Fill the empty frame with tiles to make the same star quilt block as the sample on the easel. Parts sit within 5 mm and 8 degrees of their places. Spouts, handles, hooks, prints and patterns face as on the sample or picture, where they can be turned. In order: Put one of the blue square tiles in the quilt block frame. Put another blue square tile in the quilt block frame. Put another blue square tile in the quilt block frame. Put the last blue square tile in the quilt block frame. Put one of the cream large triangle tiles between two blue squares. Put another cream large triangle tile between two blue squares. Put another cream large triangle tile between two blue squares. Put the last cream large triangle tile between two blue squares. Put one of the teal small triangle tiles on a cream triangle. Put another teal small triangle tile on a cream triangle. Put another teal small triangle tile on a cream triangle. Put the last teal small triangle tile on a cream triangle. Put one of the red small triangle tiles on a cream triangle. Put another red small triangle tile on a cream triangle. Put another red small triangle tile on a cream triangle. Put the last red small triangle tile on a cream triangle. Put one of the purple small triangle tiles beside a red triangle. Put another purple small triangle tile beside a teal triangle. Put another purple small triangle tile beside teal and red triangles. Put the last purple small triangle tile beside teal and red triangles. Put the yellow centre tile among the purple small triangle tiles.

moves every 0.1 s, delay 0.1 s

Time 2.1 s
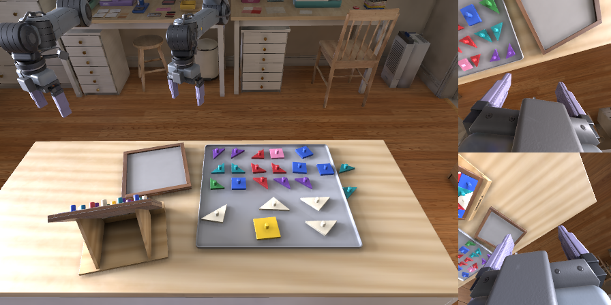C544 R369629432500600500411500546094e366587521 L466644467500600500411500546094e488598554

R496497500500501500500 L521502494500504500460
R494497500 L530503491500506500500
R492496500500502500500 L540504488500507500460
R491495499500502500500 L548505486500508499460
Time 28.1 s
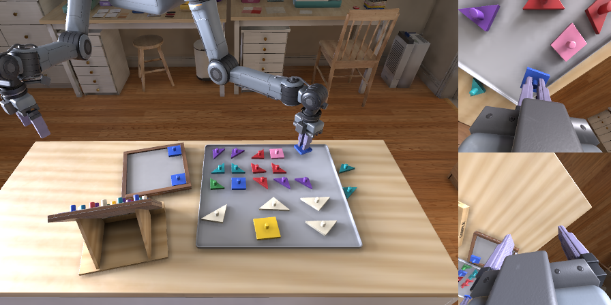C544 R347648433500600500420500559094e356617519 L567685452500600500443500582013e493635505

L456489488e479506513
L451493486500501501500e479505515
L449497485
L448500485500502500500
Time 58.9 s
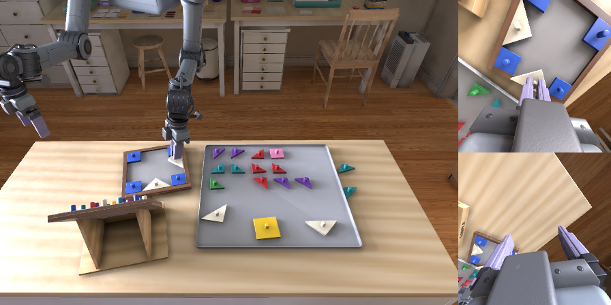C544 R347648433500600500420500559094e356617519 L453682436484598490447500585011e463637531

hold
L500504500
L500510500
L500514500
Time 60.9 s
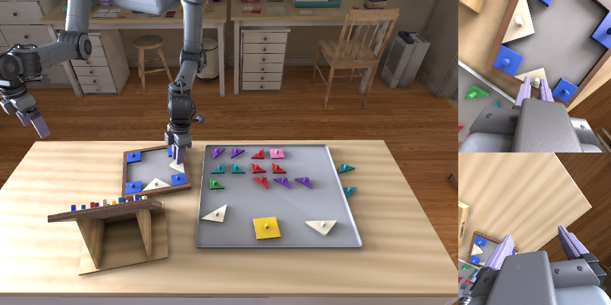C544 R347648433500600500420500559094e356617519 L456685433485598492450500587020e464638528

L521493470500512498500
L525496464501515498500
L528498459501517498500
L529500458501518498500
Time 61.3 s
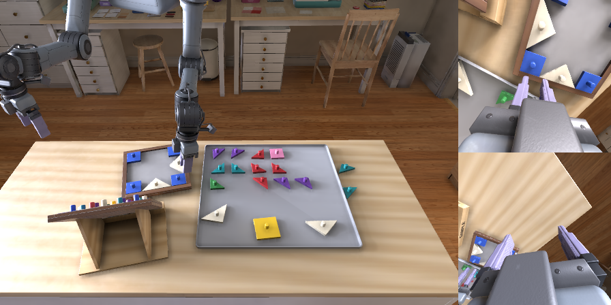C544 R347648433500600500420500559094e356617519 L466683417486599496470500595027e464637510

L530502457501518497500
L530503457500517497500
L530504458499517498500
L529505459499517498500
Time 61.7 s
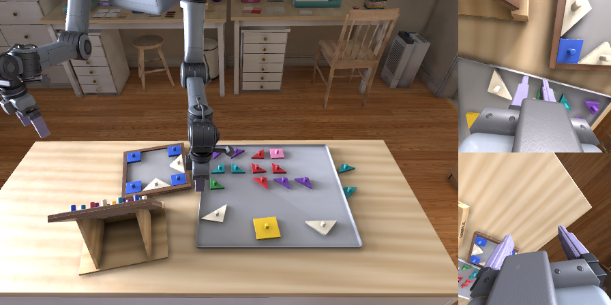C544 R347648433500600500420500559094e356617520 L481685396489599500501500600027e471632488

L526504462499516497500
L522504468499515497500
L516504477500512498500
L510503485500508499500
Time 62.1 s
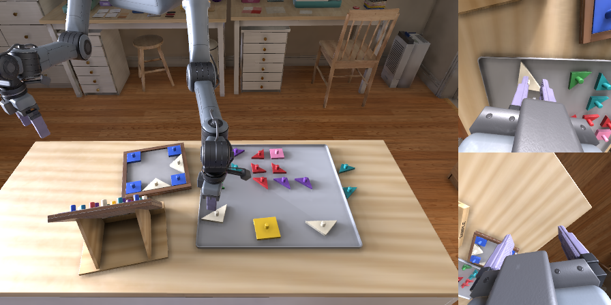C544 R347648433500600500420500559094e356617519 L489686384493600502520499598027e479624472

L505501492
hold
hold
hold
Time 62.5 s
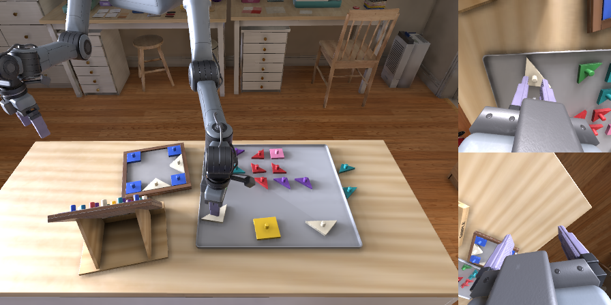C544 R347648433500600500420500559094e356617519 L490687382493600502523500597027e480622470

L500506500
L500511500
L500512500
L500511500499500500473
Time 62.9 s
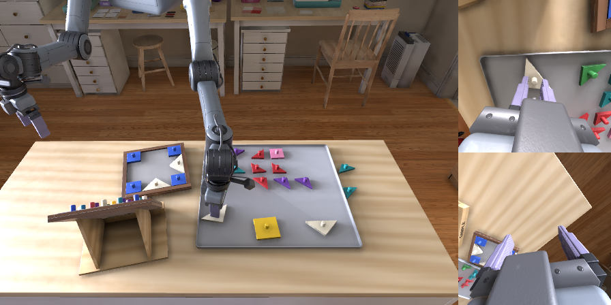C544 R347648433500600500420500559094e356617519 L490691382493600502523499597027e481622469

L500508500
L499504501
hold
L500500500
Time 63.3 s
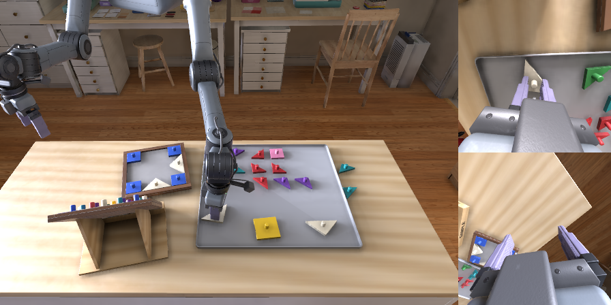C544 R347648433500600500420500559094e356617519 L490693382493600501523500597027e481622470

hold
hold
hold
hold
hold
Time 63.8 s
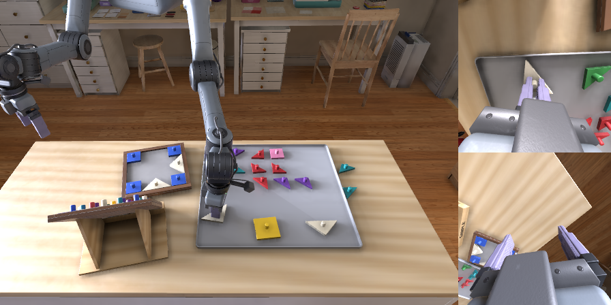C544 R347648433500600500420500559094e356617519 L490693382493600501523500597012e481622470

hold
L500494500
L499488501
L495484504501499500500
L490482508501496500500
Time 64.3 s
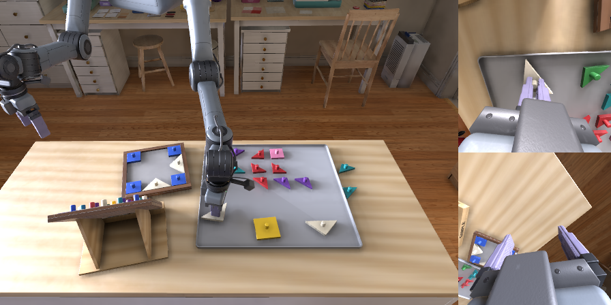C544 R347648433500600500420500559094e356617519 L489688383493600501522500598012e479623471

L483481514500493500500
L475484520500490500500
L467489526501486500500
L462493529501484500500
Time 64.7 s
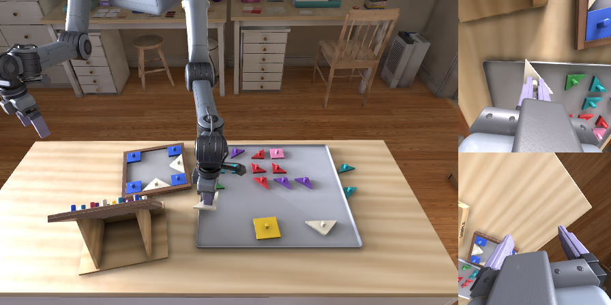C544 R347648433500600500420500559094e356617519 L481681390493600500510500600012e473630481

L460497531500483500500
L459500531500483500500
L459501529500483500500e497509528
L460500526500484500500
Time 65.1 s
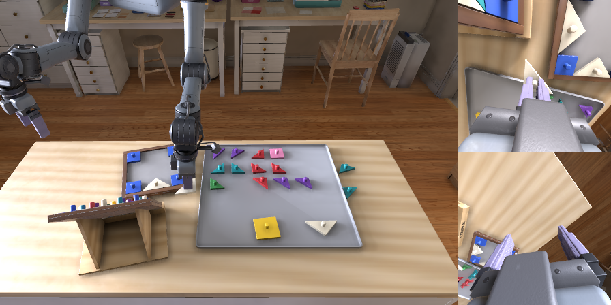C544 R347648433500600500420500559094e356617519 L463680403493600498483500599012e469635496

L460500525501484501500
L460501523501483501500
L460501520500483500500
L462500518500484500500
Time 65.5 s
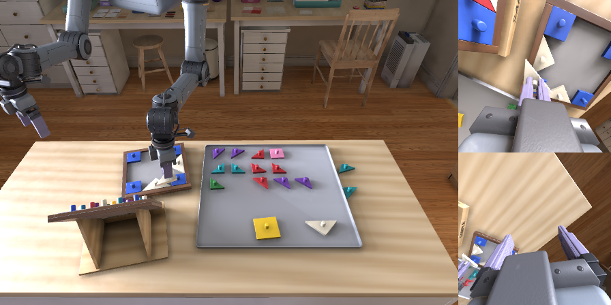C544 R347648433500600500420500559094e356617519 L445680414494600497458500591012e470637503

L463501517500483500500
L462502515500483500500
L463503513500484501500
L465503511500484501500
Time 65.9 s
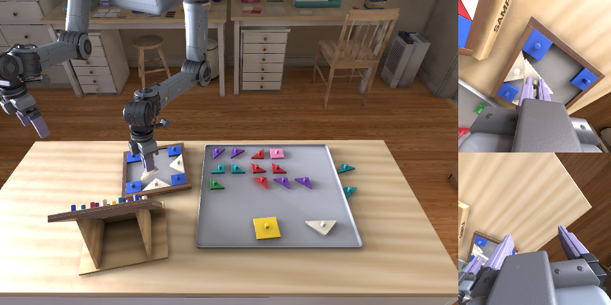C544 R347648433500600500420500559094e356617519 L426681423495600495434500575012e470637504

L470503510500484500500
L475502508500486500500
L482502505500490500500
L488501503500493500500
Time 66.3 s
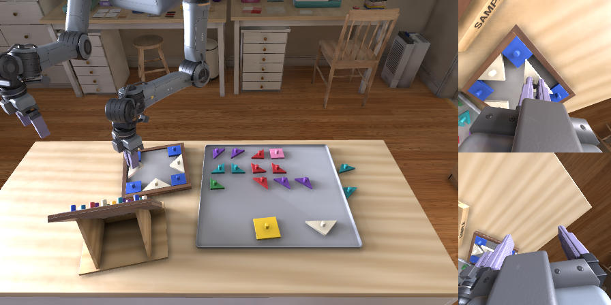C544 R347648433500600500420500559094e356617519 L416682426496600494421501561012e468636501

hold
L499500500500499501500
hold
hold
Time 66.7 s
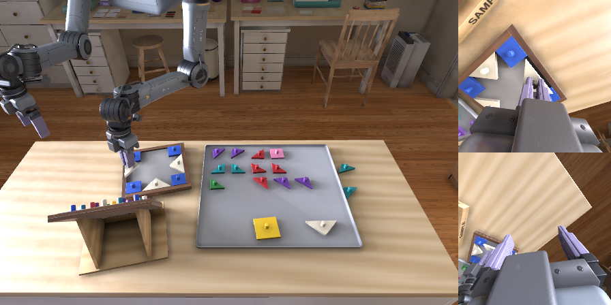C544 R347648433500600500420500559094e356617519 L413682427496600494418500557012e467636501

L500506500
L500513500
L500515501
L500513501
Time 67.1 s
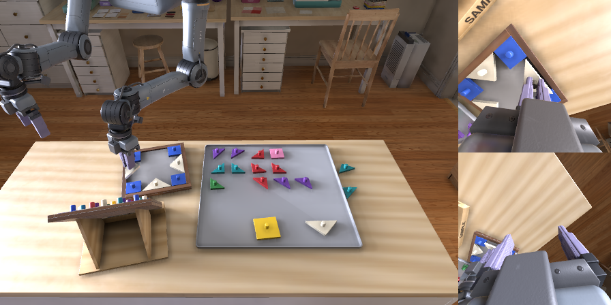C544 R347648433500600500420500559094e356617519 L413687427496600494418500557012e465636503

L500509500
L499506499
L498504499
L498502500500500500510
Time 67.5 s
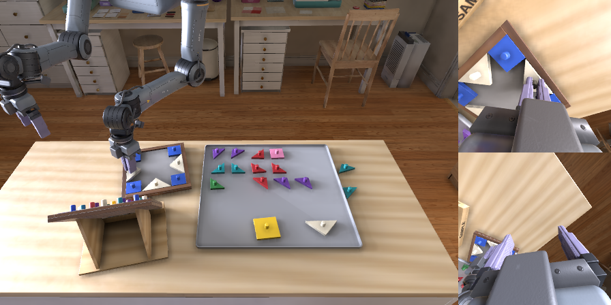C544 R347648433500600500420500559094e356617519 L413690426496600494418500557012e464636504

L499501500500500500508
hold
hold
hold
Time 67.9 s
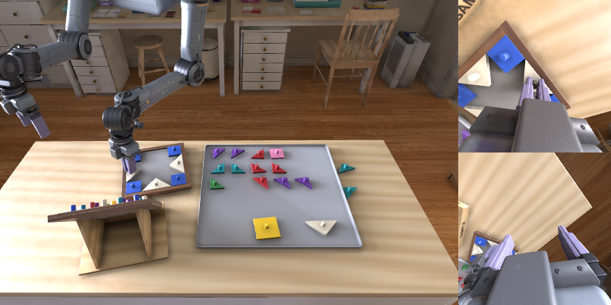C544 R347648433500600500420500559094e356617519 L413690426496600494418500557020e464636504

hold
hold
hold
hold
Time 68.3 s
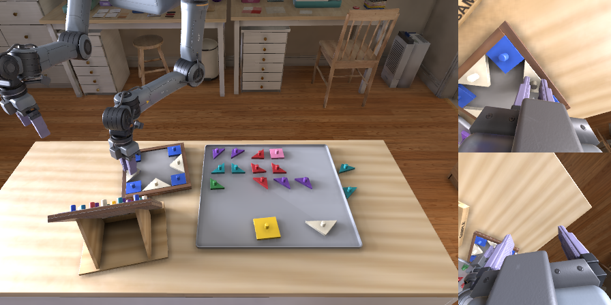C544 R347648433500600500420500559094e356617519 L413690426496600494418500557020e463636504

hold
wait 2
L500496500
L500492500
L503489499
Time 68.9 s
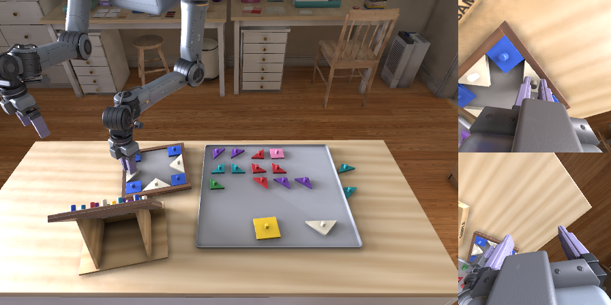C544 R347648433500600500420500559094e356617519 L413689427496600494418500557020e464636503

L506487498500500500507
L514487495500499500500
L524488491500498500500
L534491488499496500500
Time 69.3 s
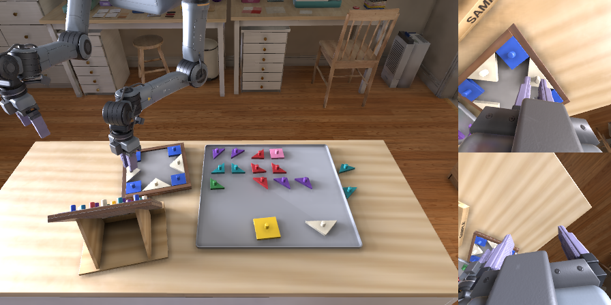C544 R347648433500600500420500559094e356617519 L419683424496600494417500556020e468637502

L542494486499495501500
L547496484499494501500
L548497483498493501500
L549496482498493501500
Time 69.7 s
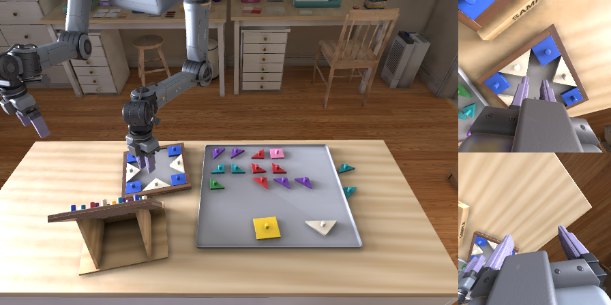C544 R347648433500600500420500559094e356617519 L439681417495599491412500548027e472637505

L549496483498492500500
L549495483497491500500
L549494483497491501500
L548493483498491501500
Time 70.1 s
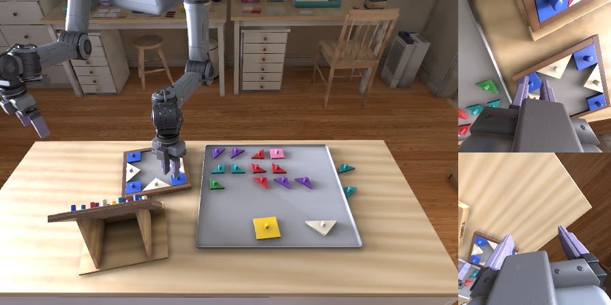C544 R347648433500600500420500559094e356617519 L461679409494599487407499536027e473637504

L549493482498491500500
L550492482497491500500
L549492483497491500500
L548491483497490500500
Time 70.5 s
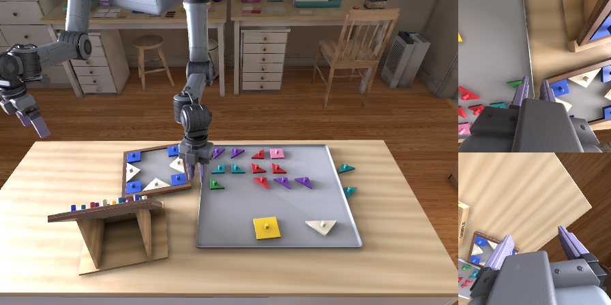C544 R347648433500600500420500559094e356617519 L483675401495598482403499523027e474636498

L549490483497491500500
L549489483497491500500
L549489483497491500500
L549489483497491499500
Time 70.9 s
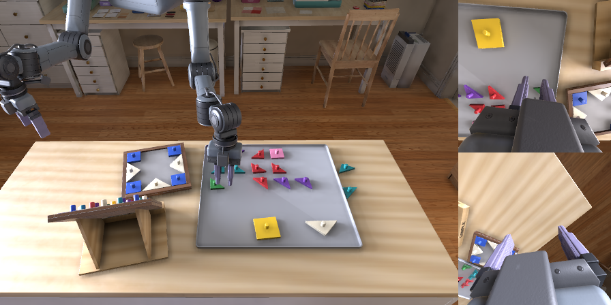C544 R347648433500600500420500559094e356617520 L505671394497597478400499509027e478633489

L549489483498491499500
L549489483498491500500
L549489482497491500500e515483472
L549490483497491499500e516481472
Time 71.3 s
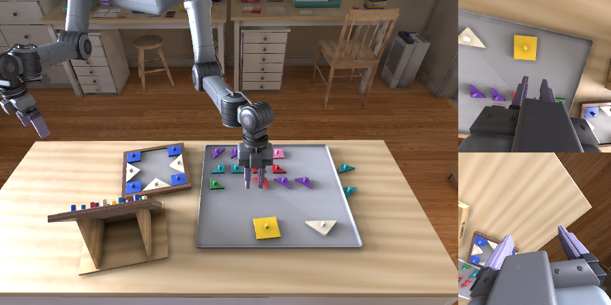C544 R347648433500600500420500559094e356617520 L524666387500597474400499497027e484626477

L548490483497491499500
L549490483497491499500
L549491483497491499500
L549492483498492499500
